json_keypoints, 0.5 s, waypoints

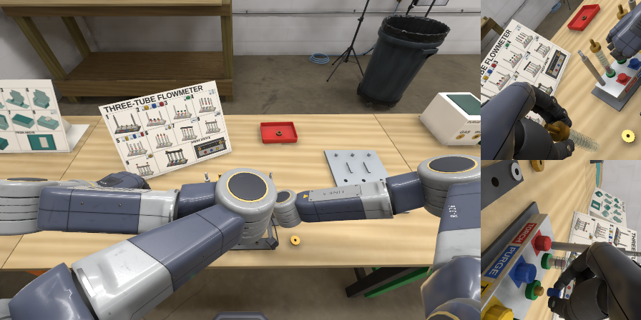R 495 5 86, 71 0 -71, -1 100 0, 1, tips 15 36 125, 16 58 126, 7 45 64, -10 41 58, -21 41 52. L 369 235 234, 3 -1 -100, -94 34 -4, 12, tips 14 -31 124, 23 -59 125, 6 -59 125, -10 -43 56, -22 -42 51. Base. Head 0 49. Camera 112 -1 698, 66 0 -75, 0 -100 0
{"right": {"points": [410.2, 4.9, 170.5, 495.0, -5.0, 85.5, 494.9, 15.6, 85.5], "thumb": [14.9, 35.6, 124.7], "index": [15.8, 57.9, 125.7], "middle": [6.8, 44.6, 64.4], "ring": [-10.3, 41.5, 58.0], "little": [-21.5, 41.4, 52.3]}, "left": {"points": [365.1, 236.8, 354.1, 353.8, 240.6, 233.6, 384.2, 229.6, 234.8], "thumb": [14.4, -31.3, 124.2], "index": [23.3, -58.8, 125.2], "middle": [5.6, -58.6, 124.9], "ring": [-10.4, -42.9, 55.6], "little": [-21.7, -41.6, 51.0]}, "base": [0.0, 0.0, 0.000], "head": [-0.002, 0.849]}

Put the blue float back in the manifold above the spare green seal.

{"right": {"points": [410.5, -0.6, 165.4, 496.8, -6.9, 81.6, 496.6, 13.0, 82.3], "thumb": [15.7, 43.0, 122.3], "index": [16.8, 50.9, 123.4], "middle": [6.7, 44.5, 64.2], "ring": [-9.6, 41.0, 58.5], "little": [-21.1, 41.4, 52.1]}, "left": {"points": [364.9, 237.2, 354.3, 359.5, 238.8, 234.0, 378.3, 232.0, 234.8], "thumb": [16.8, -52.9, 117.1], "index": [21.3, -47.6, 121.1], "middle": [5.3, -48.1, 119.8], "ring": [-10.7, -43.2, 55.2], "little": [-21.3, -41.5, 51.0]}, "base": [-0.1, 0.0, 0.000]}
